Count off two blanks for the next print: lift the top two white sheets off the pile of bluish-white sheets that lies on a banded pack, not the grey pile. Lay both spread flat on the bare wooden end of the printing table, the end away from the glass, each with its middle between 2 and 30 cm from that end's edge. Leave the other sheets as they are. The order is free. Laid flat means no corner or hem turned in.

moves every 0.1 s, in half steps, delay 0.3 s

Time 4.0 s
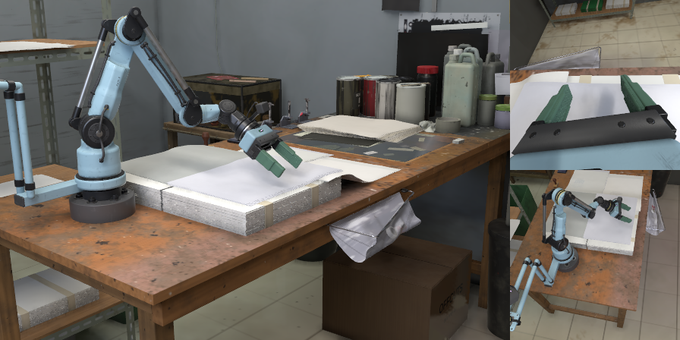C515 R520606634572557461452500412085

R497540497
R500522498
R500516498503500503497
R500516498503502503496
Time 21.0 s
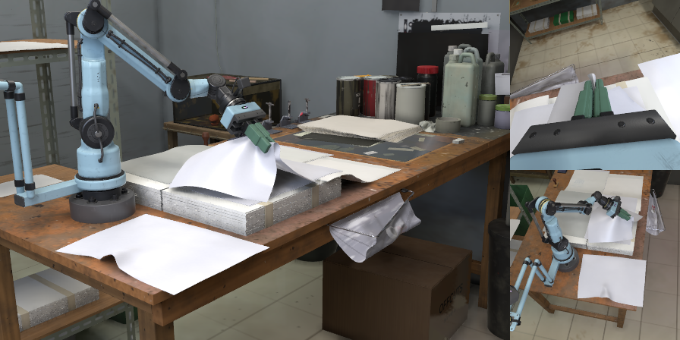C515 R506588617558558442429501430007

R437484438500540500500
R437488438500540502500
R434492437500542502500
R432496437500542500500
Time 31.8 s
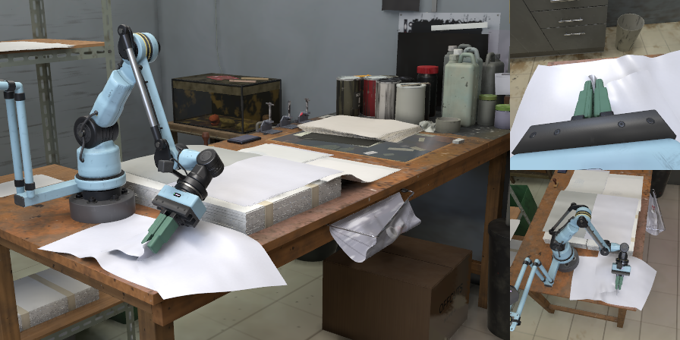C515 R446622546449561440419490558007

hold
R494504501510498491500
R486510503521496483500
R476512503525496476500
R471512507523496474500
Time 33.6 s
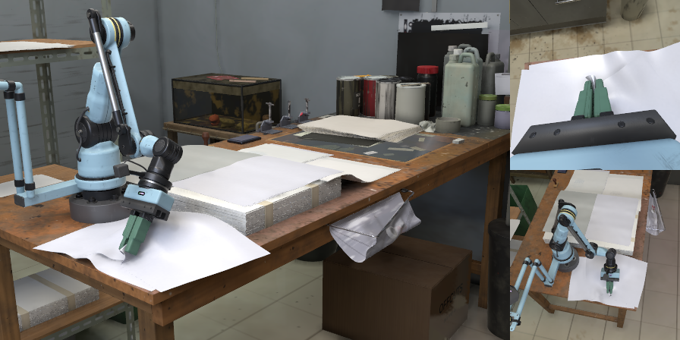C515 R434626549467581452418500557007

hold
hold
hold
R511504495502504502500
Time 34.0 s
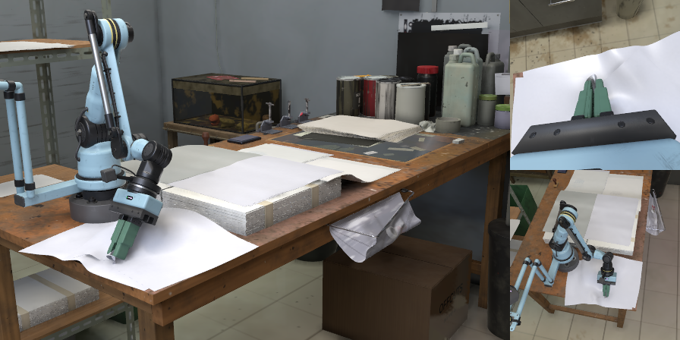C515 R429627548466582453420501560007

R524504490502510502500
R534504486500512500500
R534504488500512500500
R534502488500512500500
R533502491500512500500
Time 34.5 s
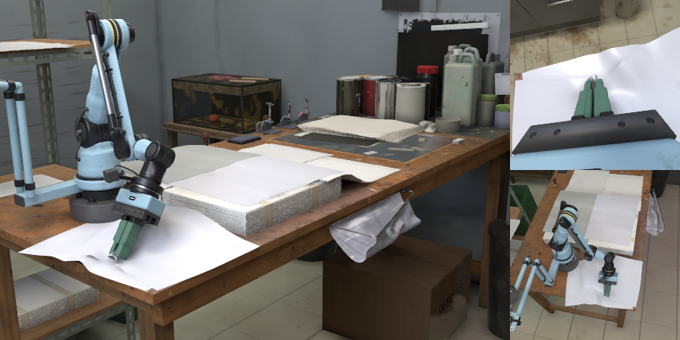C515 R431627548464582455422500562007

R521502493
hold
hold
R502502500
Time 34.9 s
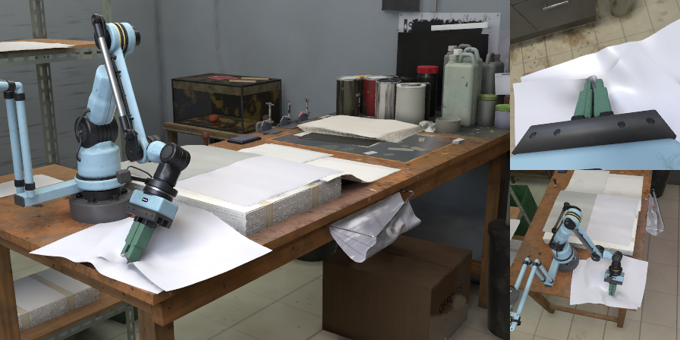C515 R437627546461582458427500568007

hold
hold
hold
hold
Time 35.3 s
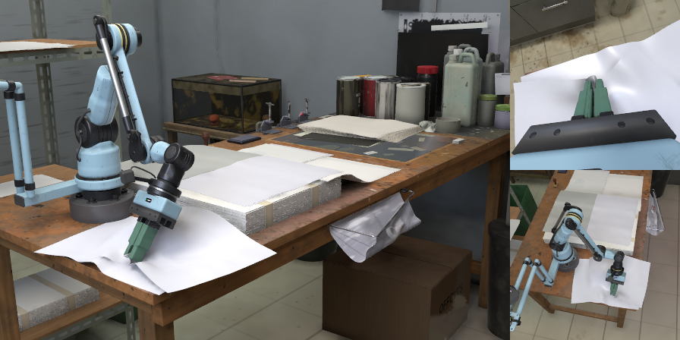C515 R438627545460582458428500569007

hold
R499484504499498506500
R492470510499494513500
R474472520502488508500
R459486528508486498500
R451502530508486488500
R456514524507490484500
R471524517504494489500
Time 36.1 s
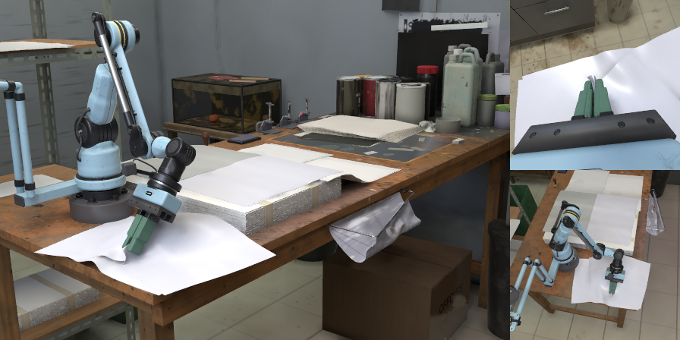C515 R437624546457580457426497567007

R487528507
R498520500
R500508500500500500500
hold
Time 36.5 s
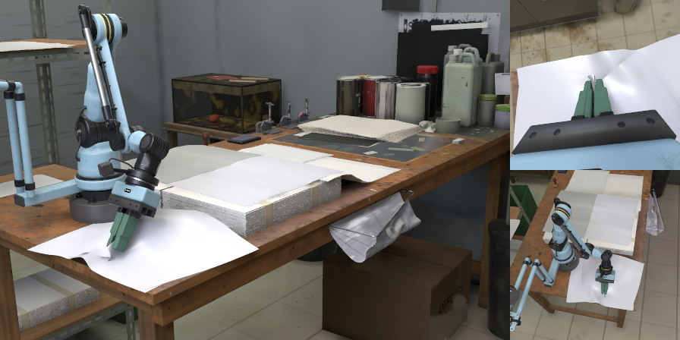C515 R428625552468585458420500560007

R500504500
hold
hold
hold
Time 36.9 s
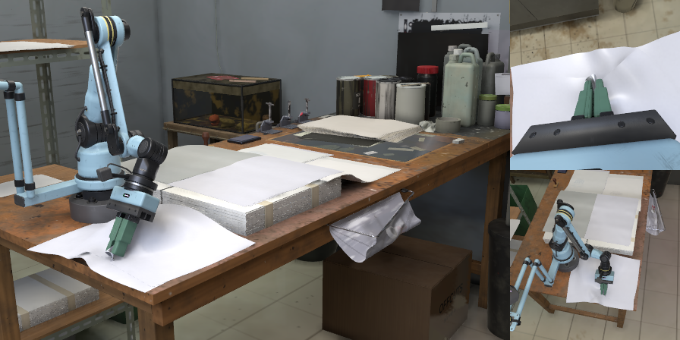C515 R428628552468585457420500560007

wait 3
R512504491500504500500
R523502483500508500500
R530502479500510500500
R527502482500510500500
R520502487
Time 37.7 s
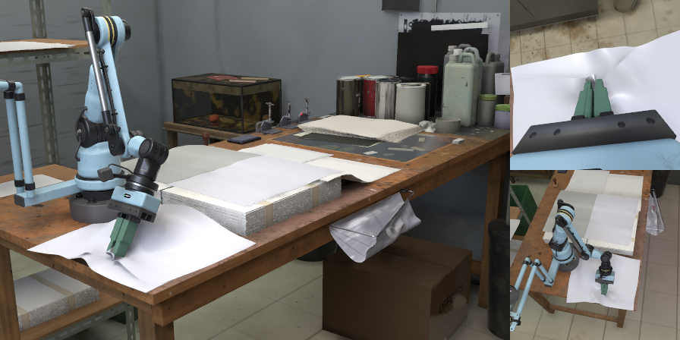C515 R429628551467585458421500561007

hold
hold
hold
hold
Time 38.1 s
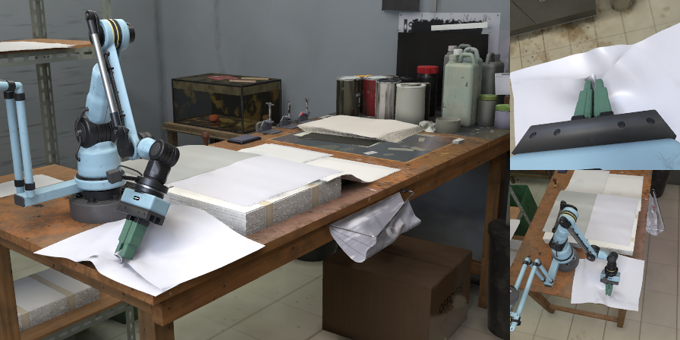C515 R433628548465585460424500565007

R500502498500500500509
R500502498500500500523
R499502496
R499502496500502500536
R497502497
R498500498500500500516
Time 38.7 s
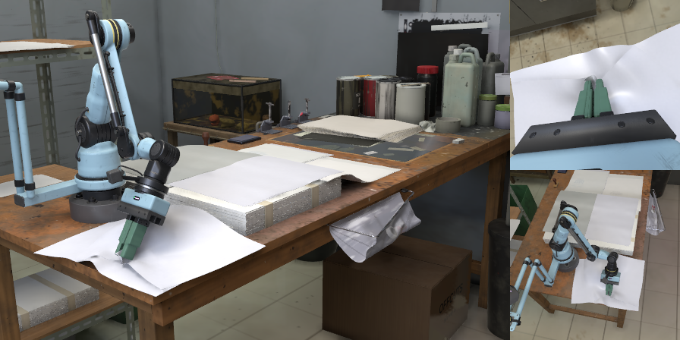C515 R433628548465584459424500565009

R498500498
R500496498500498500509
R499476496495494503500
R499452496488486509510
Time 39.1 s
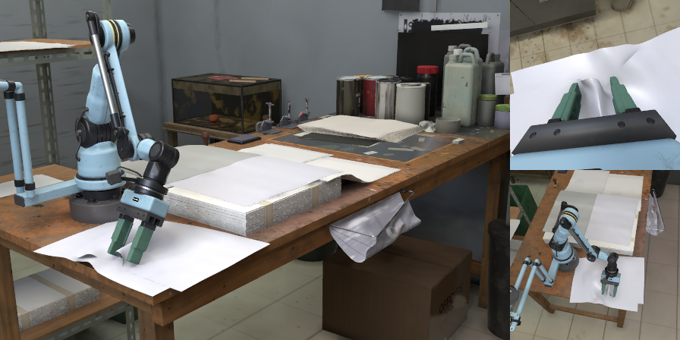C515 R433628547465584460424500566054

R503432495482480512500
R506424492478476513507
R513422493478472511500
R519422494480470511503
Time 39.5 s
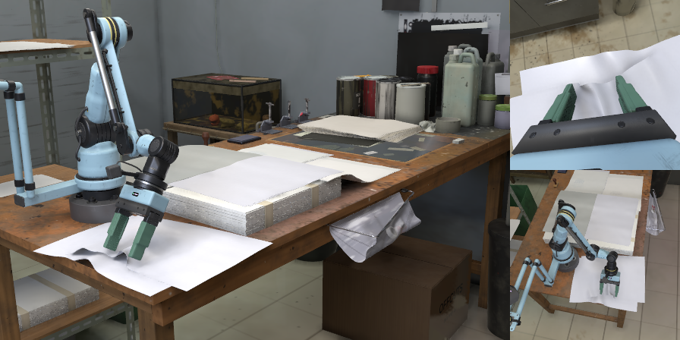C515 R433623547465582455422500562073

R527424492482468510500
R533428492481468508500
R537432494483466506500
R542436495486466503500
